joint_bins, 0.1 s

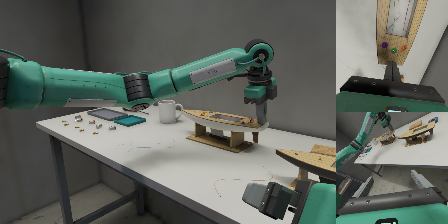R joints 44 21 -21 98 -88 87 -15, 608 -67 975, -2 90 -43, 89 -18 -42, 110. L joints 72 43 -49 61 -126 101 143, 751 498 912, 14 14 -98, 69 70 20, 1. Torso joints 536. Camera 477 -300 1153, -2 97 -25, 100 1 -4

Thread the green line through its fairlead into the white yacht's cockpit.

128 128 128 128 128 128 128 255 128 128 128 128 128 128 128 11 128
